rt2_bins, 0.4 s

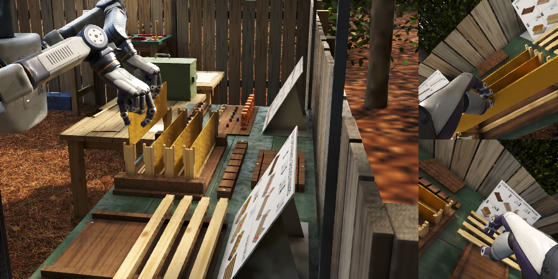R 500 -253 254, 0 0 -100, 99 -10 0, 29, tips 15 24 125, 24 69 126, 6 68 125, -10 40 66, -21 39 59. L 461 133 228, 7 -2 -100, -99 7 -7, 0, tips 15 -41 124, 24 -53 126, 5 -54 125, -10 -40 60, -21 -38 55. Base. Camera 779 -1493 603, -7 95 -30, 100 7 0

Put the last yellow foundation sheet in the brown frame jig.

0 128 128 128 128 128 128 177 128 128 128 128 128 128 128 128 128 128 128 128 128 128 128 128 128 121 128 128 128 255 128 128 128 128 128 128 128 128 128 128 128 128 128 128 128 128 128 128
